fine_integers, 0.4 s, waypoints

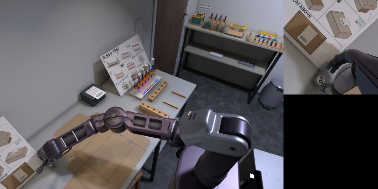R 672 18 54, 0 0 -100, 99 -14 0, 31, tips 12 17 105, 20 61 105, 5 61 105, -8 34 56, -18 33 50. Base. Camera 155 226 843, 23 -69 -69, -94 -34 3
67150,1755,5440,-23759,-20535,-37,3069,1246,1749,10458,2007,6087,10526,549,6069,10529,-785,3356,5551,-1756,3305,5020,0,0,0

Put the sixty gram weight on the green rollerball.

67041,1817,4373,-23772,-20535,-46,2886,1253,2002,10459,2005,5831,10526,550,5816,10530,-786,3356,5557,-1740,3307,5030,1,5,0
